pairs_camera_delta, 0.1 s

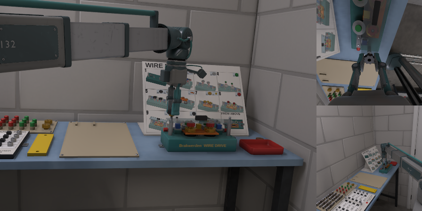R 48 13 1054, -6 98 19, 36 20 -91, 26. Base. Camera 331, 6 -98 -19

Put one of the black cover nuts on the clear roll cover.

position x=+0 y=+6 z=+1 grip=-7
